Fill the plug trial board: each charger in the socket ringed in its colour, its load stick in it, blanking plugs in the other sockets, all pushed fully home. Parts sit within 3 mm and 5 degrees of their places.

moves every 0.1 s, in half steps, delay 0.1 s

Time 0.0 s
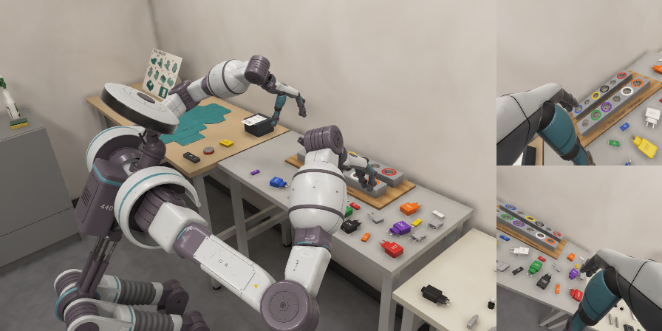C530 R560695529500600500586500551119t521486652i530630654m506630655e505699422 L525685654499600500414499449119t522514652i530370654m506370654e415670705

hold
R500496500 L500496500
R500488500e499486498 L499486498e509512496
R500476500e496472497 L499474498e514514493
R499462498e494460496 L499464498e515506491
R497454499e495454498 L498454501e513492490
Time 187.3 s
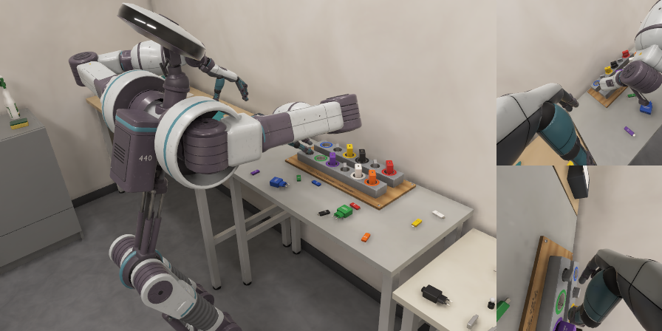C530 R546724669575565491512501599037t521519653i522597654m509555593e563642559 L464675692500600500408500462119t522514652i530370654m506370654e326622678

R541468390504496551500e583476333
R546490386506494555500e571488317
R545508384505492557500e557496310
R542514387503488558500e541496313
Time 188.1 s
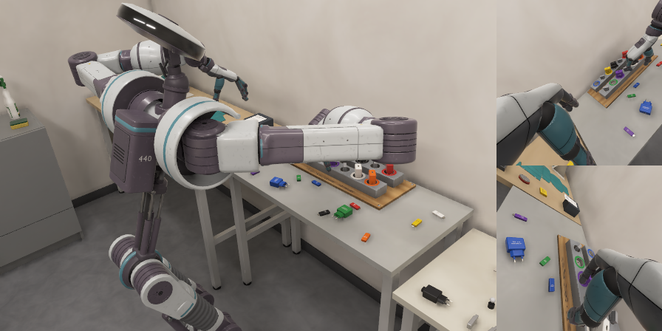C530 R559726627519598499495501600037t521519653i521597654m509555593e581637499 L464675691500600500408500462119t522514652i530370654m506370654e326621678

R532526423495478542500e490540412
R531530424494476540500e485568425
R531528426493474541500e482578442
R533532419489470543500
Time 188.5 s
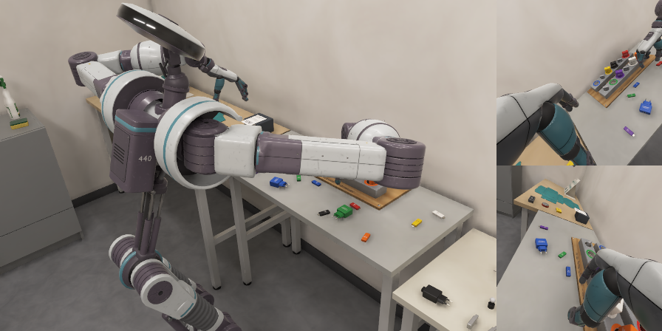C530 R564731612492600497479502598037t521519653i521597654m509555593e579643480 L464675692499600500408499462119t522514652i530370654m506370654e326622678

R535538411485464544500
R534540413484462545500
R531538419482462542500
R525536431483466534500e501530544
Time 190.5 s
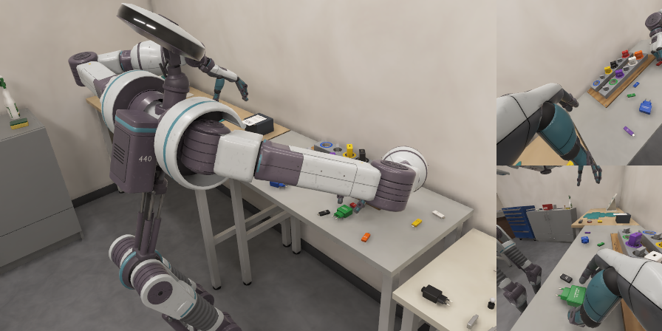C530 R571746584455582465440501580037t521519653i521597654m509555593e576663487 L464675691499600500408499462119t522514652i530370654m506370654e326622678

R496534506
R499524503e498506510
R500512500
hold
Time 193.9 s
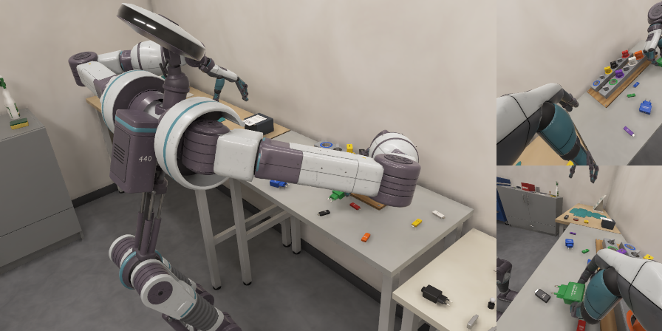C530 R568737601475596484452502588022t521529653i523587654m509555578e577656482 L464675691499600500408499462119t522514652i530370654m506370654e326622678

R477450597524526451500e511446515
R476458591521524455500e513442532
R476464582518522458500e512446545
R478466576516520459500
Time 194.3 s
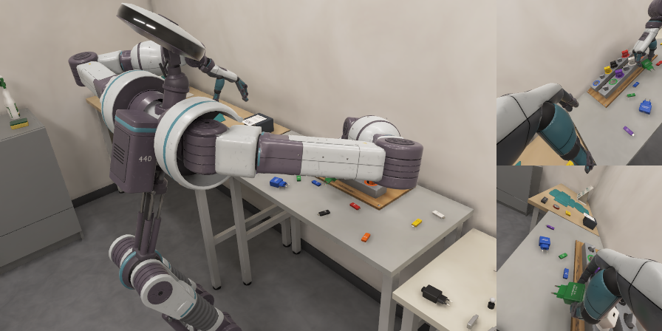C530 R565728620505600500469501595022t521529653i523587654m509555578e579646485 L464675691499600500408499462119t522514652i530370654m506370654e326622678

R478470575514520458500
R479472578511520457500t504523494
R479474587511522453500
R477476597509526447500
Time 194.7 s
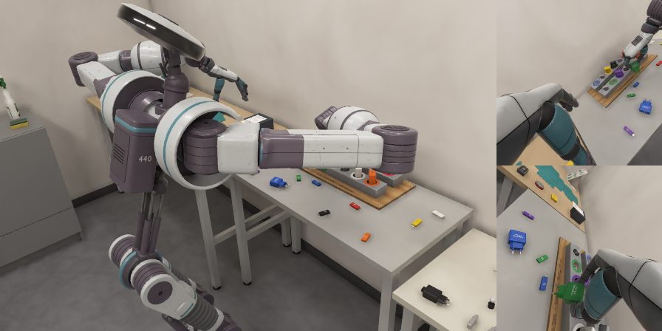C530 R562721638537593506484500599022t522529653i523587654m509555578e580644502 L464675691499600500408499462119t522514652i530370654m506370654e326622678

R474476605507528444500e477532650
R476480609506528442500e465524666
R477490601502524444500e455520667
R478506590500522449500e443524657
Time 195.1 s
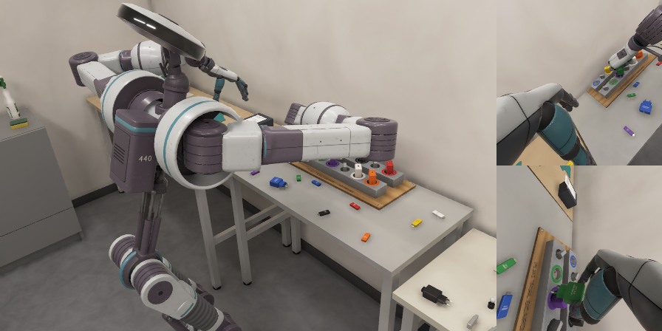C530 R559716656565576501500498600022t522529653i523587654m509555578e577648524 L464675691499600500408499462119t522514652i530370654m506370654e326622678

R482520570500518458500e445526627
R488530550499514470500
R493536528498508481500
R499526512
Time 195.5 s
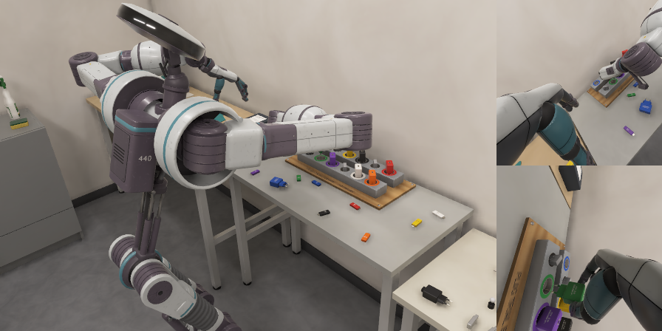C530 R556720669582557492512498599022t522529653i523587654m509555578e565654552 L464675692499600500408499462119t522514652i530370654m506370654e326622678

R501514502
hold
R500502500
hold
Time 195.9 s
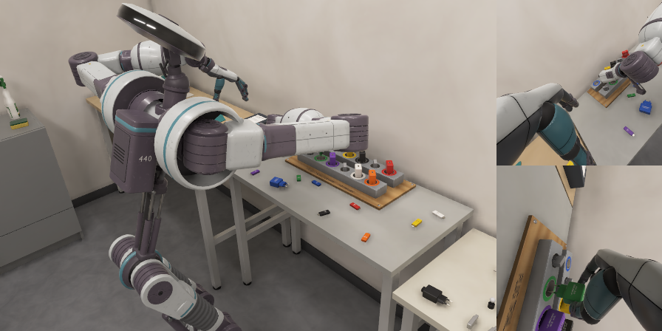C530 R556722669582556492512498599022t522529653i523587654m509555578e564656553 L465675691499600500408499462119t522514652i530370654m506370654e326622678

hold
hold
hold
R498504501498502501500t502526493i503474492
R496508502495502503500t502528492i504472491
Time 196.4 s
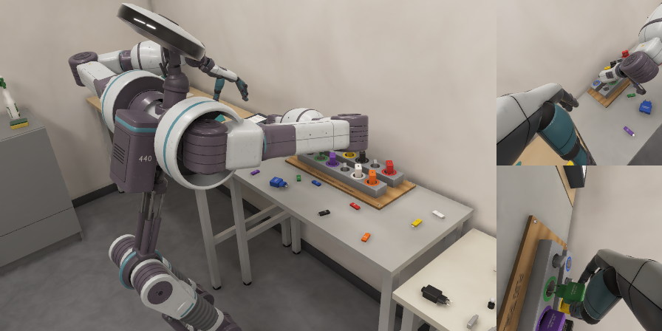C530 R556722669582556491512498599022t522529653i523587654m509555578e564656553 L464675691499600500408499462119t522514652i530370654m506370654e326622678

R496520502t502529492i504471491
R499530503
R500534500e494512505
R500524500499500498500
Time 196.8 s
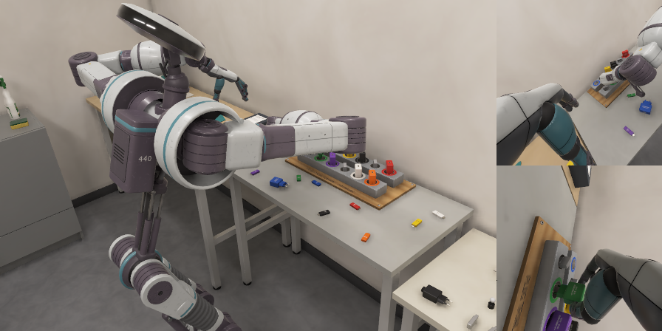C530 R556728670582557489513500599022t522529653i522587654m509555578e563658554 L464675691499600500408499462119t522514652i530370654m506370654e326622678

R502512499
hold
hold
hold
hold
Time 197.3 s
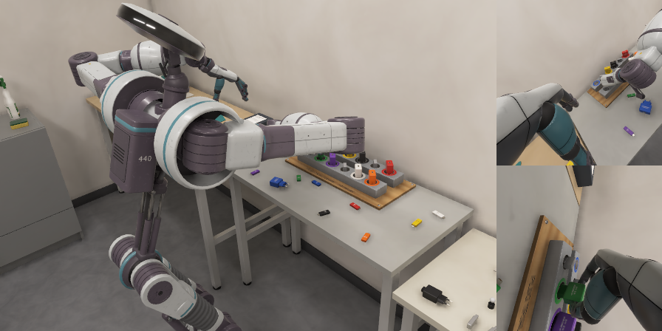C530 R556729670582556489513500599022t522529653i522587654m509555578e562659555 L464675691499600500408499462119t522514652i530370654m506370654e326622678

R500510500
R499518498
R500524496
R502524495
R503520496
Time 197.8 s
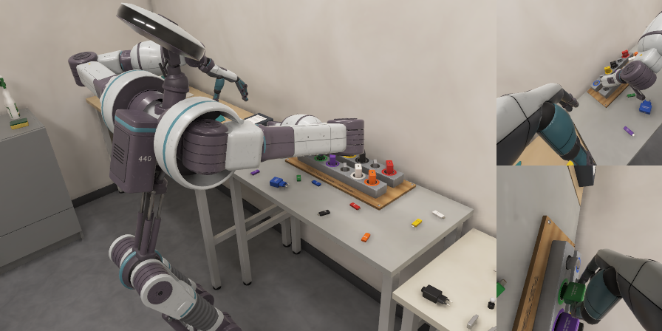C530 R556731670582556489513500599022t521529653i522587654m509555578e562660555 L464675691499600500408499462119t522514652i530370654m506370654e326622678

R501518497
R502512499
R503504501
R501500502
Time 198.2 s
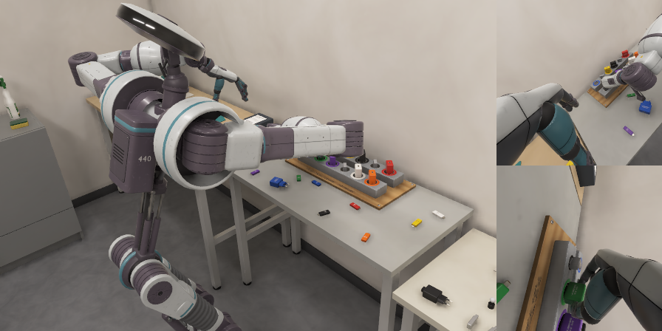C530 R556733670582556489513500599022t521529653i522587654m509555578e562661555 L464675691499600500408499462119t522514652i530370654m506370654e326622678

hold
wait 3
Lm500501500
Li498500500m500518500
Li495500500m501556481
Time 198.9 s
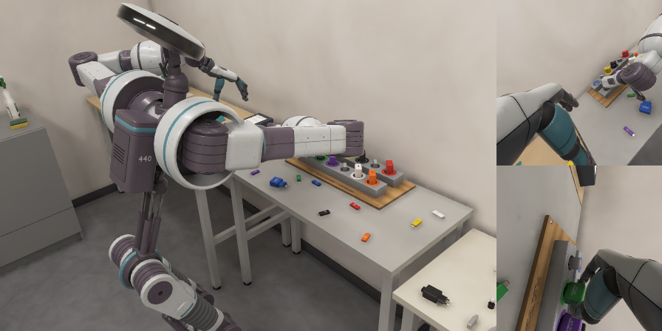C530 R556733670582556489513500599022t521529653i522587654m509555578e562661555 L464675691499600500408499462119t522514652i530370654m506371654e326622678

Li493500499m502567457
Li494500499m502553443
Lm502523457
hold
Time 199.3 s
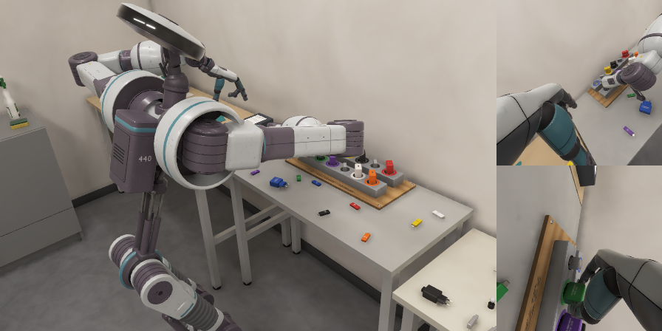C530 R556733670582556489513500599022t521529653i522587654m509555578e562661555 L464675691499600500408499462088t522514652i523371653m507439615e326622678

Lm500501493
Lm500500498
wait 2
R500500500t502515497i502485497 Lt500497501i500511502
Rt501500500i500499500 Lt500493501i500514502
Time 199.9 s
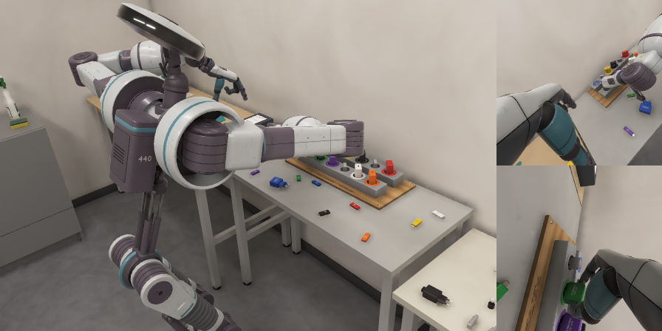C530 R556733670582556489513500599022t521529653i522587654m509555578e562661555 L464675691499600500408499462085t522514652i522371653m508446593e326622678

Rt500499500i500501500 Lt500490501i500515501
Lt500489500i500512500
Rt500500499 Lt499490500i499511500
R500498500t500499500i500501500 Lt499490500i499511500
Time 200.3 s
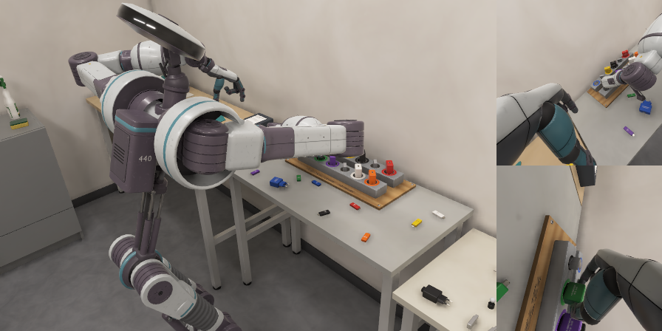C530 R556733670582556489513501599025t521527653i522589654m509555578e562661555 L464675691499600500408499462064t522502653i522390654m508446593e326622678

R500488500t500495500i500504500m500500501 L504504494497498499500t500489500i500511500
R501472497501500502500t500490500i499510500m500499507 L511510486495496498500t500489500i500506500
R504446485500502504500t500492500m500498509e519466484 L522528472489490494500t500488500i500505500
R508426470501504506500t500496500i499504500m500498509e528454471 L532548461482486491500t500498500i500503500
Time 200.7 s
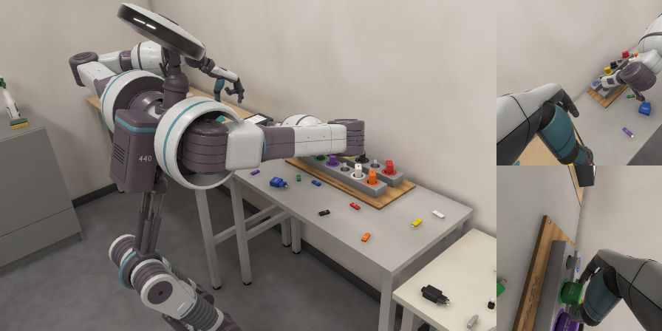C530 R556729669582557489513500599034t521520653i522596655m509554582e564658553 L466676690500600497408499460046t521489653i521401654m508446593e327623679

R512414450501506511500m499500508e535450453 L538566449479482488500t501488500i502515499m500500497
R517416432502508514500i500499500e541454432 L543576445476482487500t501500500i500501500m501500500
R521420417503510516500e543458418 L544582442476480487500t500496500i500497500m500500501
R522432406502512519500m500501502e541466408 L544584442478480486500i499493501
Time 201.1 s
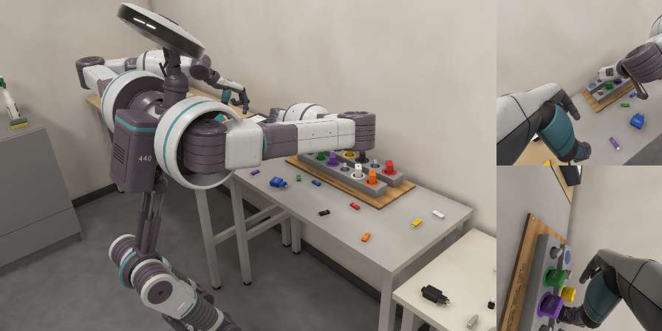C530 R558715660578562487516500599037t521518653i521598655m508554591e569651545 L473687681508598485413500451033t522481653i522410654m509446591e330628681

R524440400502512519500e537472401 L544582442479480483500
R525444398503514521500e533474396 L542582443479480483500
R524454396503514521500e528480390 L541584441479480483500
R525456393506514522500e521480384 L542584443480480481500
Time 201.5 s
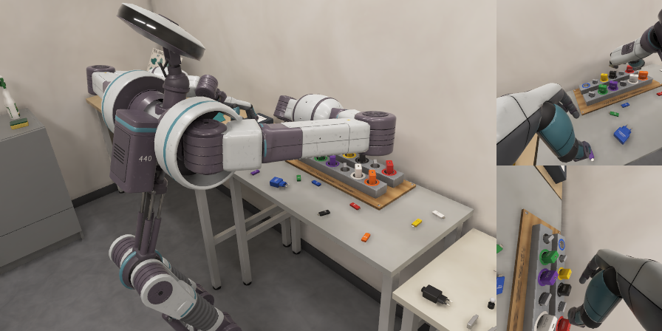C530 R563701638566573483524500597037t521518653i521598655m508555593e578644519 L483706667523593470422499438037t521481653i522403655m508446593e338641685

R526462391506514522500e516482378 L542584443482482480500
R527464388506514522500e511484373 L541588441482482480500
R527466388506514522500e504484372 L540586444482480480500
R527470388506514522500e495484367 L540586444484480481500
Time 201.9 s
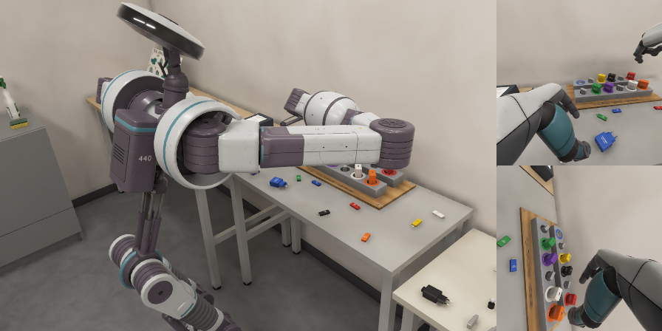C530 R567695619555581482531500595037t521518653i521598655m508555593e581641500 L491721656537585463429500429037t521481653i522403655m508446593e342653686

R527470388508514521500e487484363 L536580450487482482500
R526472386508514521500e479482360 L531574457488484484500
R528476385508514523500e469484358 L523562465490488487500
R528474385508514523500e460482358 L519548474493490490500
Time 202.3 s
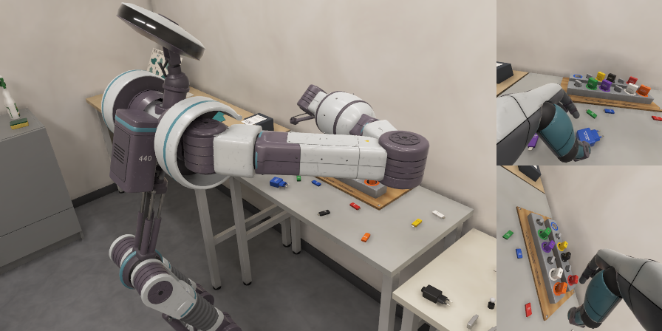C530 R572689594540590483540500591037t521518653i521598655m508555593e577637466 L500738645553574459439500421037t521481653i522403655m508446593e347678679

R528474385508514523500e450480360 L513532485497494493500
R526476386509512520500e439482361 L505524491498496496500
R527472388511512519500e429480363 L502510499
R526476386510514522500e422480366
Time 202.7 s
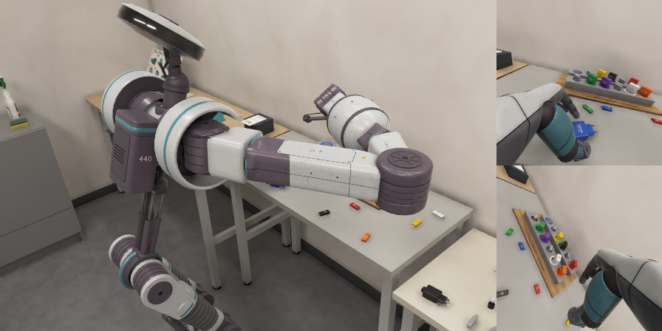C530 R577683572525596487548500588037t521518653i521598655m508555593e565633437 L502744642558571459442500418037t521481653i522403655m508446593e348685676

R528474385512514521500 L500502500
R527474388511512519500
R526478395510512517500
R523480408509512515500
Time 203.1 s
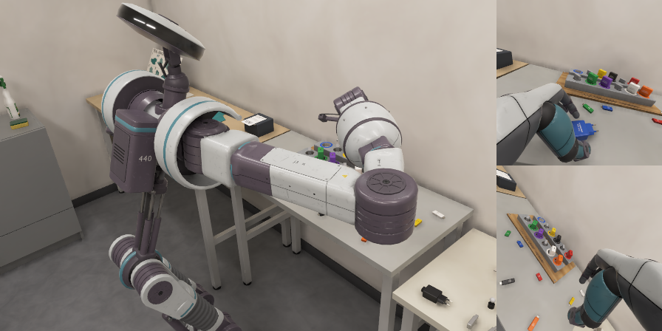C530 R581679552513599492555500584037t521518653i521598655m508555593e551630418 L502744642558571459442500418037t521481653i522403655m508446593e348685676

R519482423509510514500
R514486440507506510500
R510492460505504506500
R507496477503502505500
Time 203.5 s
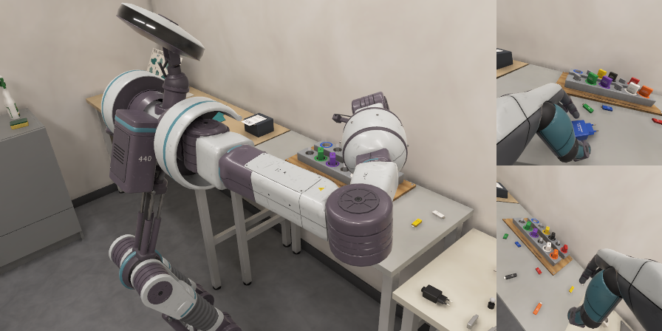C530 R584676536503600498560500580037t521518653i521598655m508555593e537628404 L502744642558571459442500418037t521481653i522403655m508446593e348685676

R504498489
hold
R500500500500502500500
hold
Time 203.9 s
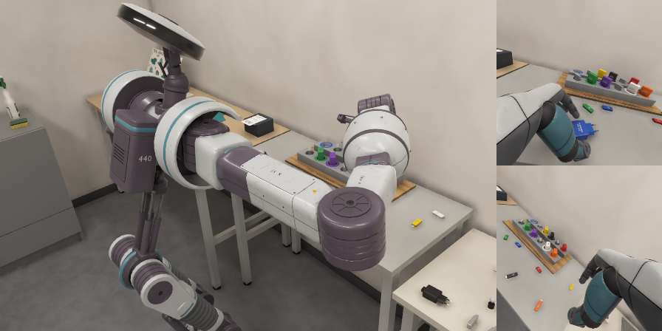C530 R585675532501600499561500579037t521518653i521598655m508555593e534627402 L502744642558571459442500418037t521481653i522403655m508446593e348685676

hold
hold
L505502506
L509508515
